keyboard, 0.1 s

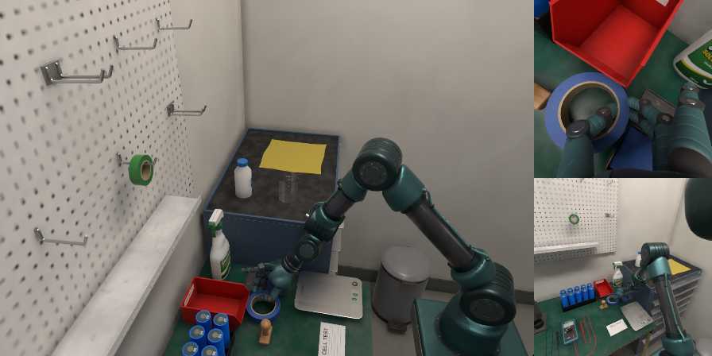R -25 997 824, -62 78 -8, -36 -20 91, 9, tips 0 -15 143, 35 88 141, 12 12 145, -12 12 145, -35 79 144. Camera 1779, 0 55 84, 100 0 0

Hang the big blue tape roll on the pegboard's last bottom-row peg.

> d5 r8 w2 x9 thumb 0 1 0 ring 0 -1 0 little 0 -1 1
